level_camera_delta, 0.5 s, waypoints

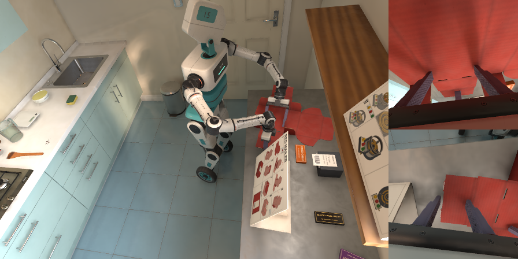R 247 1264 952, 3 100 6, 42 -7 91, 65. L 324 1260 1121, -24 83 -51, 91 0 -42, 108. Base. Camera 1279, -12 73 67, 99 17 0

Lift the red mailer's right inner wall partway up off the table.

R507480512501500500499 L500517501502499499500 B500500500
